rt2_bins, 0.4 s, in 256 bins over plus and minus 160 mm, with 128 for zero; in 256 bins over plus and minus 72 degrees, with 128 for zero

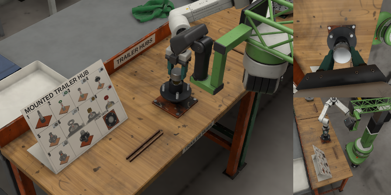R 705 -18 167, 0 0 -100, -98 -19 0, 51. Base. Camera -147 1054 1280, 51 -53 -68, -72 -69 0

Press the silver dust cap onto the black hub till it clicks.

0 128 128 110 128 128 128 142 128 128 128
